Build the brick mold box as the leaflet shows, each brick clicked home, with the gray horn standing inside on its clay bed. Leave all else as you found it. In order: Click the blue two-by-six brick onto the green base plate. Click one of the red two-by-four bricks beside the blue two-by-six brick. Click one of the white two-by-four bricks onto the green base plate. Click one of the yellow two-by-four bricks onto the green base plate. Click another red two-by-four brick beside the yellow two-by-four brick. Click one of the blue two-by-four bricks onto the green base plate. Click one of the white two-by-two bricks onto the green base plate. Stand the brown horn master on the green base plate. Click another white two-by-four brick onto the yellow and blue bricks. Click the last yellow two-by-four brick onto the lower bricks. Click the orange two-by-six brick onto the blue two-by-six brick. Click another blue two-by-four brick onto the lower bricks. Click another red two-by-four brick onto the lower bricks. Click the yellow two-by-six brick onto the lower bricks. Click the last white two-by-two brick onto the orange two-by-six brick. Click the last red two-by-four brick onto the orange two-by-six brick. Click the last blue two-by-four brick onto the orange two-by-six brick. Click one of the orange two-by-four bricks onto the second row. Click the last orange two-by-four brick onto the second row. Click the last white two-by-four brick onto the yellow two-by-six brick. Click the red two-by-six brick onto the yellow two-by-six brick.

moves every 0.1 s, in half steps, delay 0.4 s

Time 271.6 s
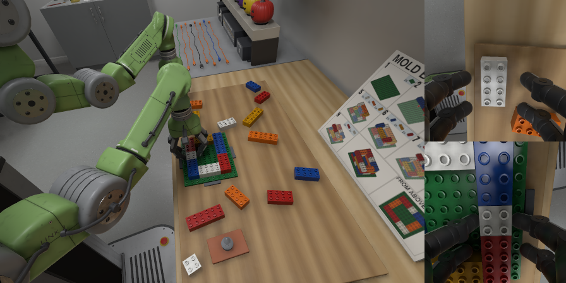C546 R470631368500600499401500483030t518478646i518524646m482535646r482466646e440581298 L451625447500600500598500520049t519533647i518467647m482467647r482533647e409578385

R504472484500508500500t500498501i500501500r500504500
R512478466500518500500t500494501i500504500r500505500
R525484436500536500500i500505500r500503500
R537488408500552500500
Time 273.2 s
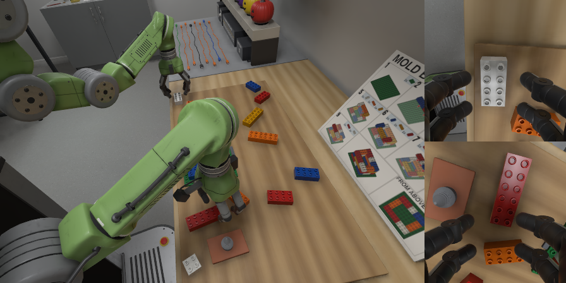C546 R493619314500600501440499580041t518472646i518529646m482529646r482471646e432579271 L451625447500600500598500520049t519533647i518467647m482467647r482533647e409578385

R502502491
R501500496498502500500
hold
hold
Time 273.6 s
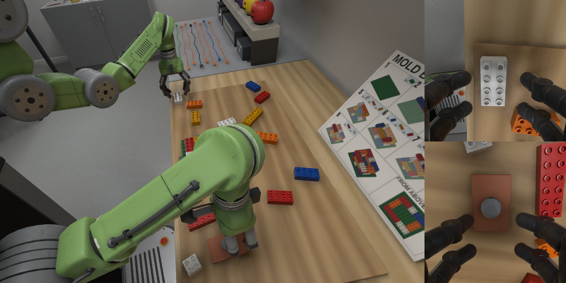C546 R500620298500600501470499596041t518472646i518529646m482529646r482471646e432580270 L451625447500600500598500520049t519533647i518467647m482467647r482533647e409578385

R498518500
R498538500
R498542500
R498536500
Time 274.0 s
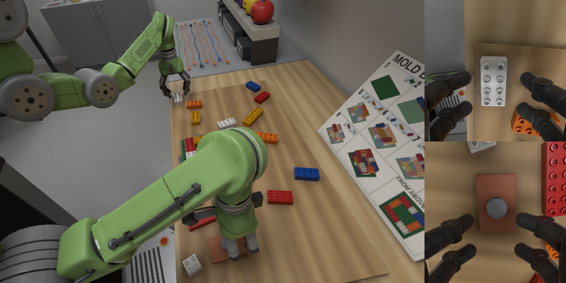C546 R501620296500600500473500596041t518472646i518529646m482529646r482471646e432580270 L451625447500600500598500520049t519533647i518467647m482467647r482533647e409578385

R500522498
R498512499
hold
hold
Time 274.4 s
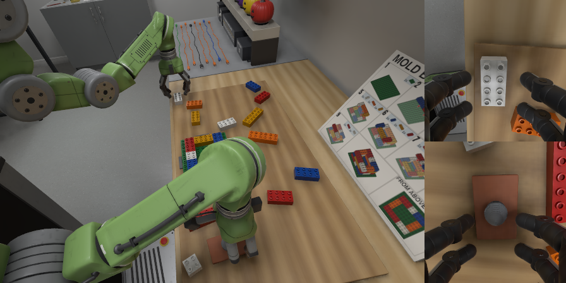C546 R501626297500600499473501596041t518472646i518529646m482529646r482471646e432583270 L451625447500600500598500520049t519533647i518467647m482467647r482533647e409578385

R500498498
hold
Rt500501500i500498500m500498500r500502500
Rt500507500i500492500m500492500r500508500
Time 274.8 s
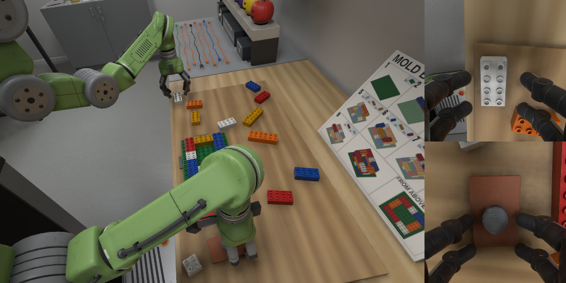C546 R501630297500600499473500596041t518472646i518529646m482529646r482471646e431585270 L451625447500600500598500520049t519533647i518467647m482467647r482533647e409578385

Rt500510500i500489500m500489500r500511500
Rt500511500i500489500m500489500r500511500
Rt500511500i500489500m500489500r500511500
Rt500501500i500496499m500496499r500504499
Rt500513494i500478490m500480491r500520491
Rt500525486i500462477m500467479r500534479
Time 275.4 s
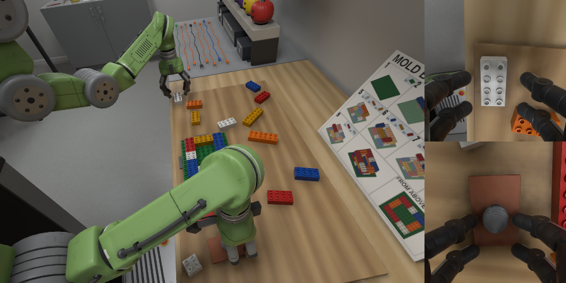C546 R501629297500600500473500596034t518475646i518525646m482525646r482475646e431585270 L451625447500600500598500520049t519533647i518467647m482467647r482533647e409578385

Rt500532481i500456470m500462473r500538473
Rt500530482i500458471m500470478r500530478
Rt500528485i500461477m500474484r500526484
Rt500521491i500469485m500482491r500518491
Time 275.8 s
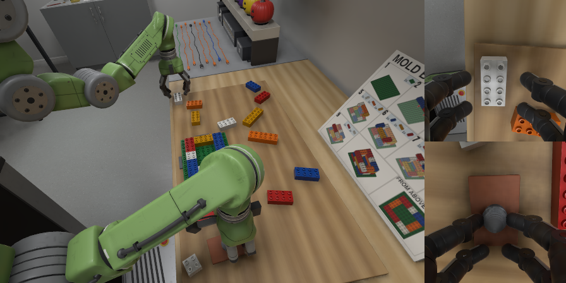C546 R501629297500600500473500596020t519482647i518518647m482514646r482485646e431585270 L451625447500600500598500520049t519533647i518467647m482467647r482533647e409578385

Rt500515494i500477490m500490496r500510496
Rt500515495
Rt500515494i500477490
hold
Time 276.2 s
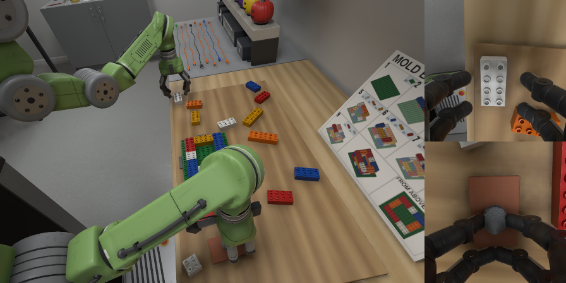C546 R501630297500600500473500596016t519484645i518516645m482505641r482495641e431585270 L451625447500600500598500520049t519533647i518467647m482467647r482533647e409578385

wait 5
R498488499
R498476500
R497462511502492500500
R491456529500482500500
R482466560500466500500t500520491i500473487m500484492r500515492
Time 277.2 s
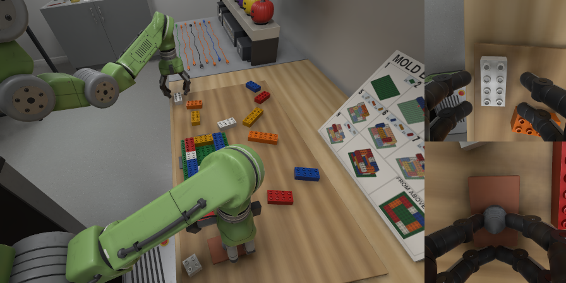C546 R501629297500600499473500596017t519483646i518516646m482505642r482494642e431585270 L451625447500600500598500520049t519533647i518467647m482467647r482533647e409578385

R475482589500448500500t500523489i500468484m500480489r500520489
R471490608500436500500t500526486i500464480m500476485r500524485
R468490619502430501500t500529484i500460476m500473482r500527482
R467494624502426501500t500531482i500457472m500469478r500531478
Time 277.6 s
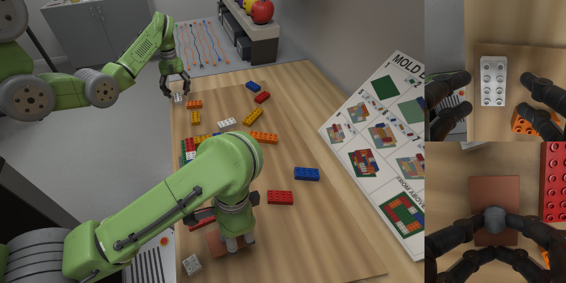C546 R500623300500600500467500594017t519483646i518516646m482505642r482494642e432582270 L451625447500600500598500520049t519533647i518467647m482467647r482533647e409578385

R467498624502426500500t500532481i500455469m500468476r500532476
R465498624502426500500
R464498622502428501500
R468496613502432501500
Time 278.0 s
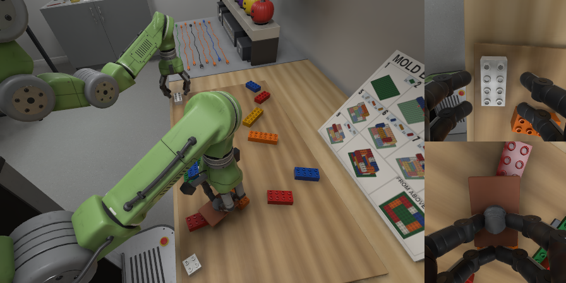C546 R495620322500600499430501572016t519484646i518516646m482505642r482495642e437579276 L451625447500600500598500520049t519533647i518467647m482467647r482533647e409578385

R473496599504440501500
R479498580504452499500
R484498560504464499500
R490498535502476500500
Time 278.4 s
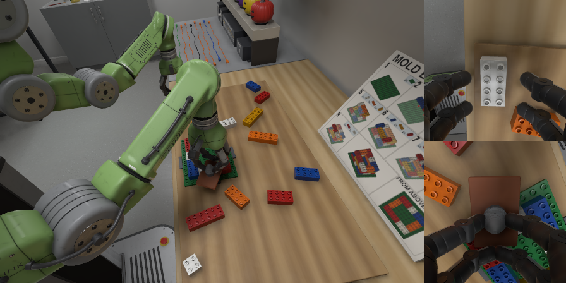C546 R488620348500600499403500526015t519485645i518516646m482504642r482495642e443576289 L451625447500600500598500520049t519533647i518467647m482467647r482533647e409578385

R494498518502488500500
hold
hold
R500498498502500501500
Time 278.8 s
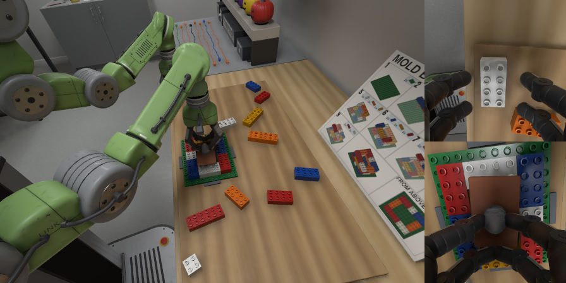C546 R483620366500600499401500489015t519485645i518516646m482504642r482495642e446573301 L451625448500600500598500520049t519533647i518467647m482467647r482533647e409578385

hold
hold
R500502498502498500500
R499508496
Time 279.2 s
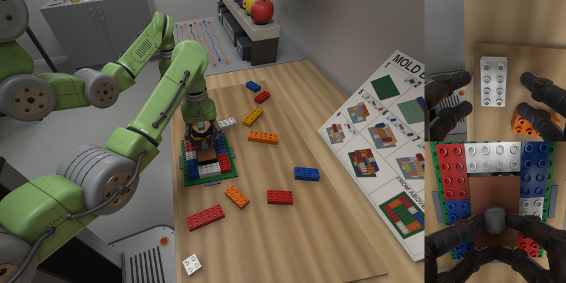C546 R482620369500600500401500484015t519485645i518516646m482504642r482495642e446573302 L451625447500600500598500520049t519533647i518467647m482467647r482533647e409578385

R499518496
R499524496
R500516498
R500506498
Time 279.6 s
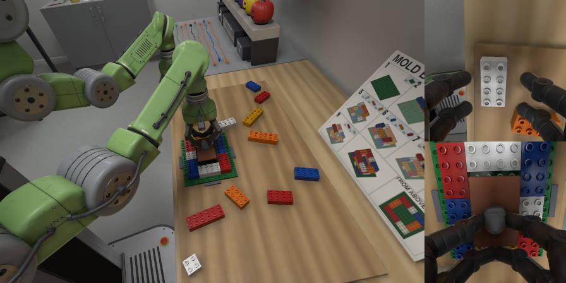C546 R482620369500600501401500483015t519485645i518516646m482504642r482495642e446573302 L451625447500600500598500520049t519533647i518467647m482467647r482533647e409578385

R500504498
R497508497
R499508496
R500506498
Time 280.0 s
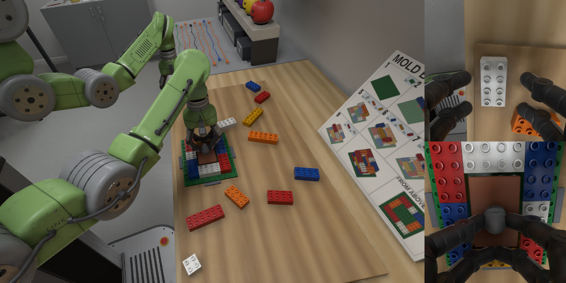C546 R482624369500600501401500483015t519485645i518516646m482504642r482495642e446575302 L451625447500600500598500520049t519533647i518467647m482467647r482533647e409578385

R500504498
R498504499
hold
hold
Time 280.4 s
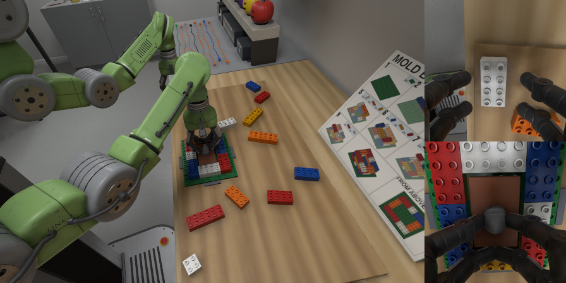C546 R482626369500600501401500483015t519485645i518516646m482504642r482495642e446576301 L451625447500600500598500520049t519533647i518467647m482467647r482533647e409578385

hold
Rt500517492i500474488m500482490r500518490 L495522497t500494500i500505500m500506500r500494500
Rt500501500i500499500m500499500r500501500 L495544497t500489500i500511500m500511500r500489500
Rt500499500i500501500m500501500r500499500 L495534497t500488500i500512500m500512500r500488500
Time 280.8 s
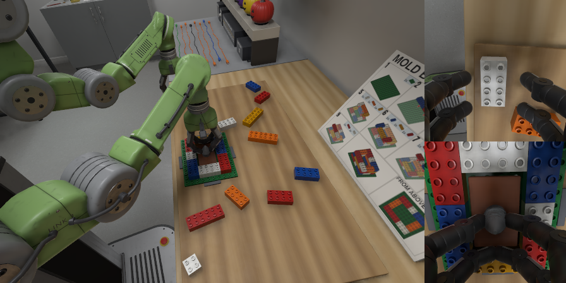C546 R482627369500600501401500483015t519485645i518516646m482504642r482495642e446577301 L451625447500600500598500520049t519533647i518467647m482467647r482533647e409578385

Rt500499500i500501500m500501500r500499500 L498512499t500495500i500505500m500505500r500496500
R499498496t500499499i500501499m500501499r500499499 Lt500490497i500514496m500514496r500486496
Rt500498500i500502500m500502500r500498500 Lt500478491i500531486m500531486r500469486
Rt500491500i500508500m500513502r500488502 Lt500467483i500545473m500545473r500455473
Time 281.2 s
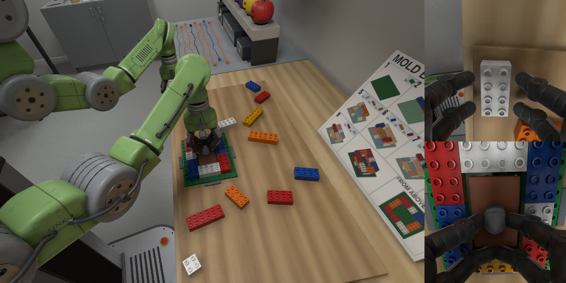C546 R482627369500600501401500483017t519484646i518517646m482505642r482494642e446577301 L450630447499600499598501520041t519528647i518471647m482471647r482528647e409580384

Rm500515503r500485503 L500494498t500467481i500545471m500545471r500454471
Rt500494500i500505500m500515503r500486503 L500474498t500468483i500544473m500544473r500456473
R500496498t500499500r500491502 L501454496500498500500t500469483m500543474r500457474
R500490498t500501501m500505502r500495502 L506456484500490500500i500544474
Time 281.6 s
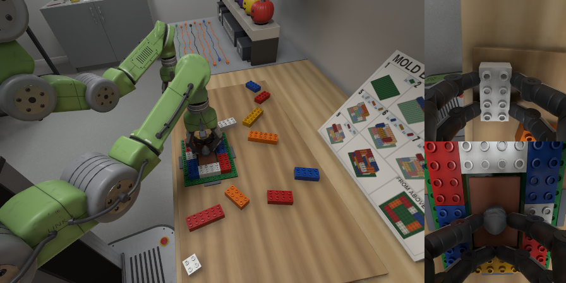C546 R482627369500600501401500483023t519481646i518520646m482508642r482492642e446577301 L450632447500600500598500520026t519520646i518479646m482479646r482521646e408581384

R500484498m500503501r500497501 L515470468500480500500t500470484i500543474r500458474
R500476498 L531480443500462500500
R497470495r500499500 L546486419500446500500
R491464482 L557490397500434500500
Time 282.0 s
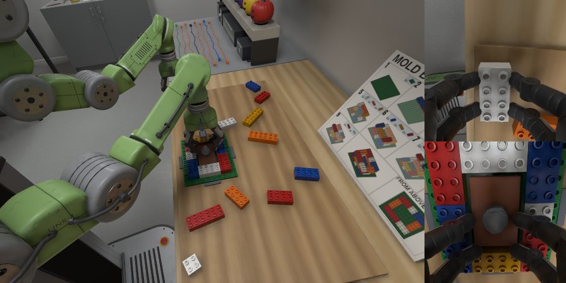C546 R482626369500600501401500483036t519474646i518526646m482523646r482477646e446576301 L450627447500600500598500520025t519519645i518479646m482479646r482520646e409579384

R485462465 L563492388500426500500
R475474432 L566490383498424500500
R463492400498500500500 L566490383498424499500
R451506376 L566490383498422499500
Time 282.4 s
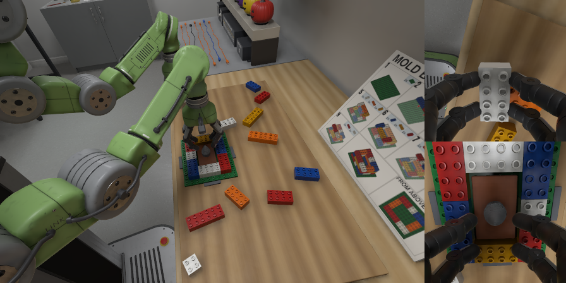C546 R482622369500600501401500483035t519474647i518526646m482525647r482475647e446575302 L457623436500600500589500545025t519519645i518479646m482479646r482520646e409580379

R446512367 L564490385498424500500
R450514374 L560490392498430500500
R457516387 L554492404500436498500
R465516410496500501500 L543494425498450499500
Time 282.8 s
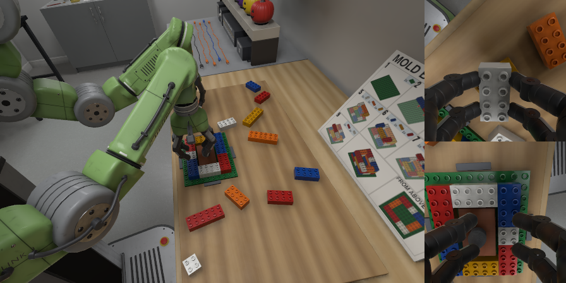C546 R477617356500600502401500483035t519475647i518526646m482526647r482474647e440575290 L470621413500600501553500585025t519519645i518479646m482479646r482520646e410583372

R471516431 L532494445498462499500
R481516457 L518494467498476499500
R488514476 L510496481500488498500
hold
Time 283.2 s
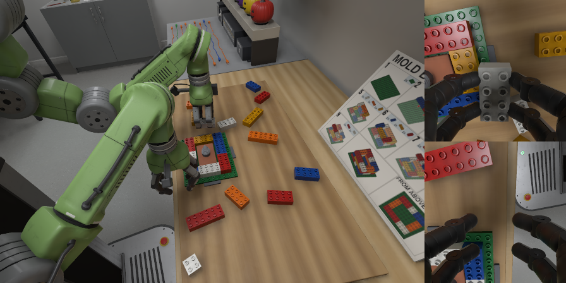C546 R466620327500600502401500483035t519475647i518526646m482526647r482474647e426577267 L484619388500600501499499600025t519519645i518479646m482479646r482520646e415585368

R497502497
L498498500498500500500
hold
hold
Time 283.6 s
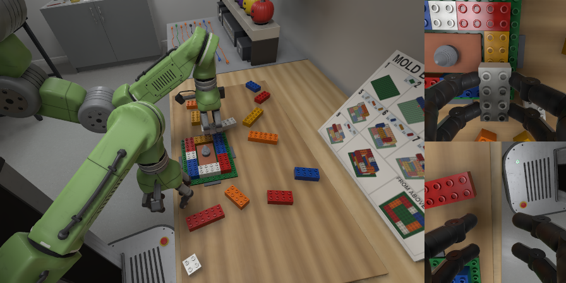C546 R463622320500600501401500483035t519475647i518526646m482526647r482474647e420578258 L488618382500600500484500599025t519519645i518479646m482479646r482520646e418584366

hold
hold
L498500500
R496500501 L496500501
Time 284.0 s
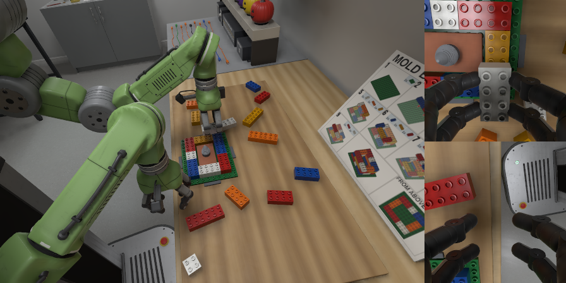C546 R463623319500600500401500483035t519475647i518526646m482526647r482474647e420578258 L488618381500600500484500599025t519519645i518479646m482479646r482520646e418583366

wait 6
Rt500494500i500506501m500506500r500495500 L498514500
Rt500492500i500507501m500507500r500493500 L499528502500502500500e496514499
L498530500e494508500
Ri500504500r500496500 L498522499e493504498
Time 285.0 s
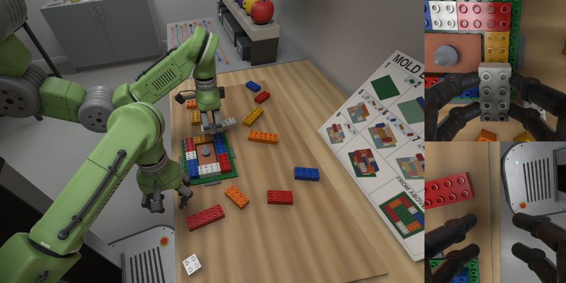C546 R463623319500600500401500483035t519475647i518526646m482526647r482474647e420578258 L488618382500600500484500599025t519519645i518479646m482479646r482520646e418584366

L498514499e496504499
Rm500501500 L498510500e496504499
L496514501
L496522499
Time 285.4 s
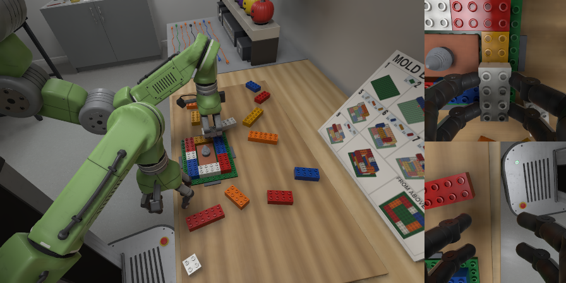C546 R463623319500600500401500483046t519469647i518530647m482531647r482470647e420578258 L488622382500600500485500599025t519519645i518479646m482479646r482520646e417585366

R500500500 L496532499
L494538500t499469483i500544473m500544473r500457473
L494534500
hold
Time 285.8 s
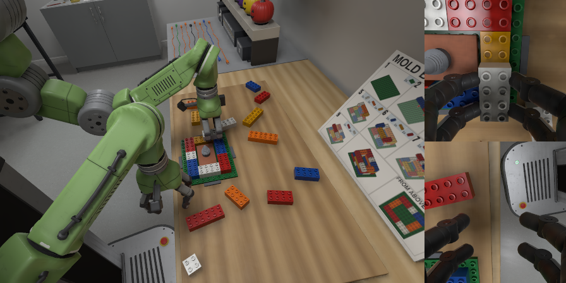C546 R462623319500600500401500483050t519467647i518533647m482533647r482467647e420578258 L488625382500600500485500599025t519519645i518479646m482479646r482520645e417586366

hold
hold
hold
R507500504
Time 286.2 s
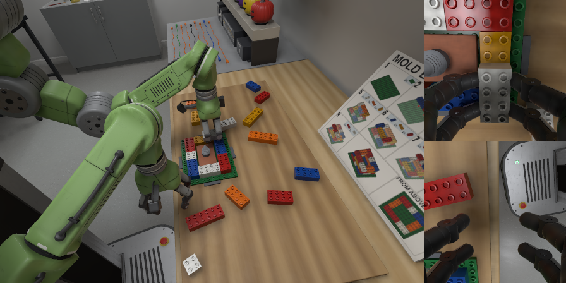C546 R462623319500600500401500483051t519467647i518533647m482533647r482467647e420578258 L488626382502600500484500599024t518519645i518479645m482480645r482520645e416587366

hold
R507500504
hold
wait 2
L496518499t500481492i500527488m500527488r500473488
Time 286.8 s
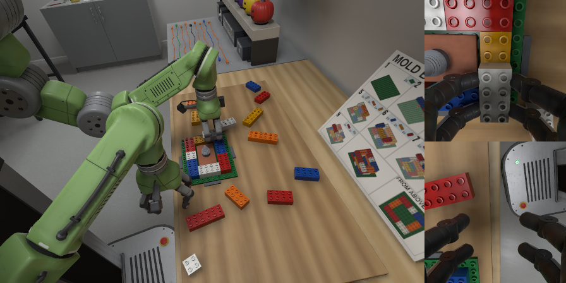C546 R463623319500600500401500483051t519467647i518533647m482533647r482467647e420578258 L488626382501600500484500599024t518519645i518479645m482480645r482520645e416587366

L498506500t500498500i500503500m500503500r500497500
L498502500t500501500i500500501m500499500r500500501
L498502500t500501500i500499500m500499500r500501500
L498496499t500502500i500499500m500499500r500501500
L498488499t500502500m500499500r500502500
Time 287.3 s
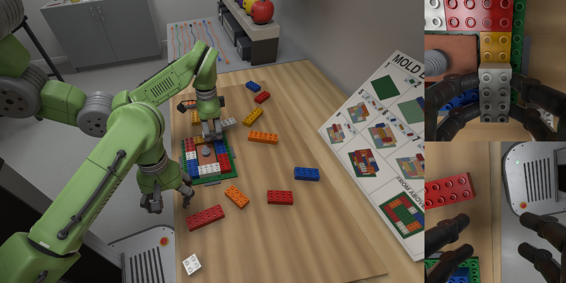C546 R463623319500600500401500483051t519467647i518533647m482533647r482467647e420578258 L488626382501600500484500599025t518520645i518479645m482479645r482520645e416587366

L498476500t500509500i500492500m500491500r500509500
L498468500t500510500i500491500m500490500r500511500
L493472506500490500500t500508501m500492501r500508501
L489480515500478500500i500496501
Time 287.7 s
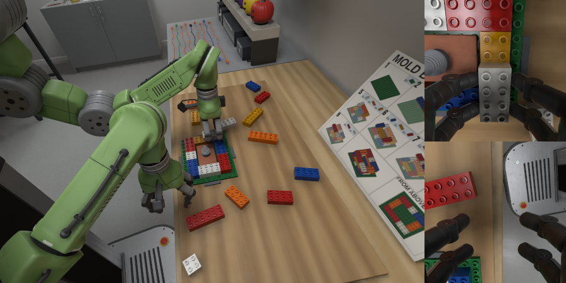C546 R463623320500600500401500483051t519467647i518533647m482533647r482467647e420578258 L488626382500600500484500599030t518522645i518476646m482477646r482523646e417586366

L481490531500456500500
L474496546500434500500
L467500558500420500500
L464500563500412500500
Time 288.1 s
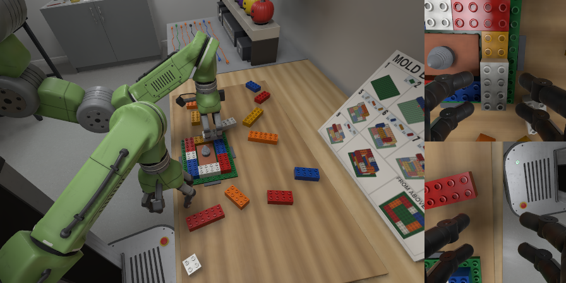C546 R463623320500600500401500483051t519467647i518533647m482533647r482467647e420578258 L488620382500600500482500598047t518532646i518469646m482468646r482532646e417583366

L463504565500410502500
L464508563500410502500
L467512558502416501500
L470514553502426501500
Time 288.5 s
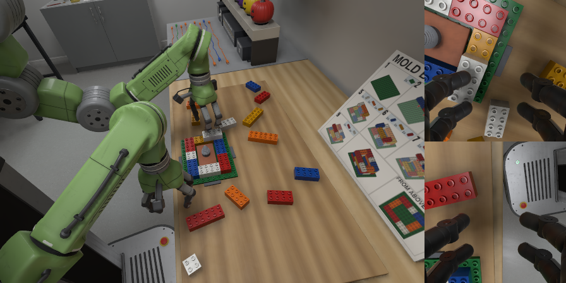C546 R463623320500600500401500483051t519467647i518533647m482533647r482467647e420578258 L483619392500600499442501581050t518533646i518467647m482467647r482533647e415584368

L475514541502440500500
L481514530502454500500
L488514517500472500500
L492514510500486500500
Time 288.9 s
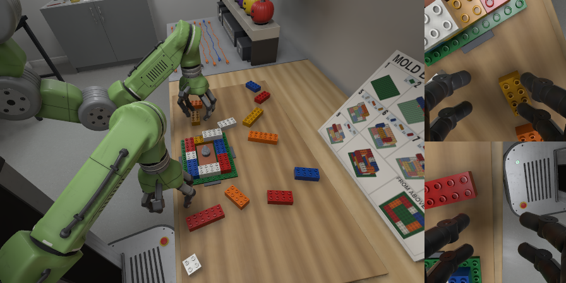C546 R463623320500600500401500483051t519467647i518533647m482533647r482467647e420578258 L476621405500600499404500530050t518533646i518467647m482467647r482533647e413586371

L497508503
hold
hold
L498522499t500497500i500503500m500503500r500496500
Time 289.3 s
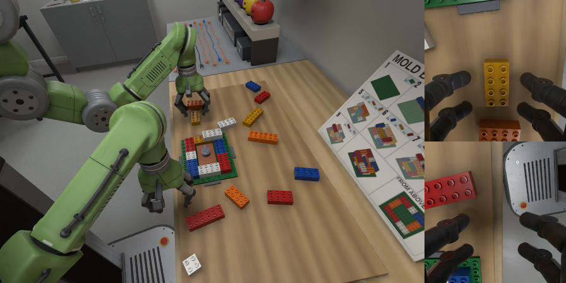C546 R463623320500600500401500483051t519467647i518533647m482533647r482467647e420578258 L472624412500600500400500496050t518533646i518467647m482467647r482533647e412589373

L496544499500498500500t500492500i500509500m500509500r500491500e491518496
L498536499t500488500i500512500m500512500r500487500e491510496
L498514500t500488500i500512500m500512500r500488500e495500497
R498500499 Lt500492498i500513497m500513497r500486496e498498499
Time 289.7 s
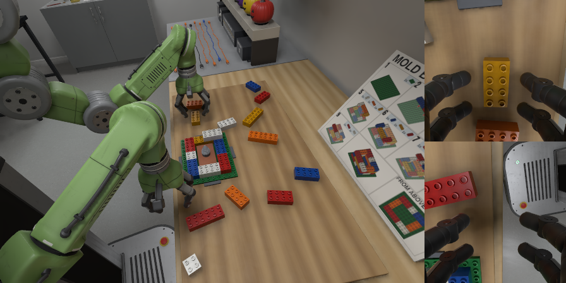C546 R463623320500600500401500483051t519467647i518533647m482533647r482467647e420578258 L472625413500600500400500493050t518533646i518467647m482467647r482533647e412590373

L498498499t500481492i500529487m500529487r500471486
Lt500470484i500543474m500543474r500457473
Lt500471485i500541476m500542476r500459475
L500488498t500471485i500542475m500542475r500458475
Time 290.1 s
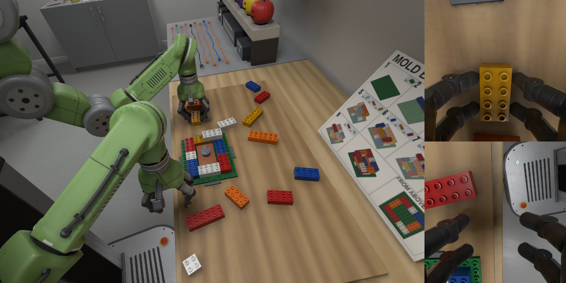C546 R463623320500600500401500483051t519467647i518533647m482533647r482467647e420578258 L471632413500600500400500492029t518522647i518477647m482477647r482522647e411593372

L499474496500502500500t500470484i500543474m500543474r500457474
L502458485500510500500i500544473m500544473r500457473
L510450467500522500500r500456473
L522444433500544500500
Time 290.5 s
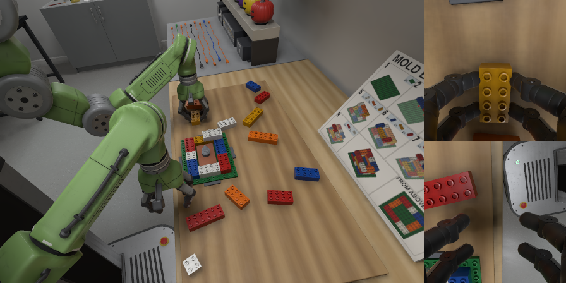C546 R463623320500600500401500483051t519467647i518533647m482533647r482467647e420578258 L471632413500600500400500492025t518520645i518479646m482479646r482520646e410593372

L532446404500564500500
L541456383500580500500
L544470370500588500500
L545486365500590500500
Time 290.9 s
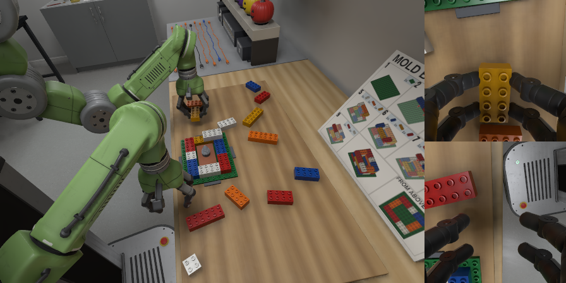C546 R463623320500600500401500483051t519467647i518533647m482533647r482467647e420578258 L472626411500600500400500497025t518520645i518479646m482479646r482520646e411588372

L545496367498590500500
L542500378498584500500
L538500389498576500500
L529506410498562499500
